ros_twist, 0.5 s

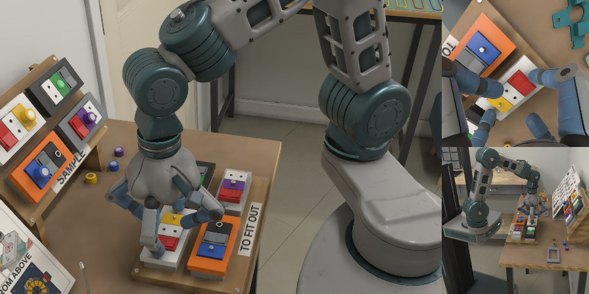R 381 169 913, 0 0 -100, 95 30 1, 48, tips 0 -33 129, 40 0 157, 0 34 127, -60 0 157. Base. Camera 37 584 1453, 41 -70 -58, -86 -51 0

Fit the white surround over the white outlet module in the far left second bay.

twist: {linear: {x: 0.011, y: -0.013, z: 0.044}, angular: {x: 0.00, y: 0.00, z: 0.02}}
gripper: {position: 0.048}
thumb: {thumb_x: 0.000, thumb_y: 0.000, thumb_z: 0.000}
index: {index_x: -0.010, index_y: 0.000, index_z: -0.005}
middle: {middle_x: 0.000, middle_y: 0.000, middle_z: 0.000}
ring: {ring_x: -0.001, ring_y: 0.000, ring_z: -0.003}
cmd_vel: {linear: {x: 0.000, y: 0.000}, angular: {z: 0.000}}
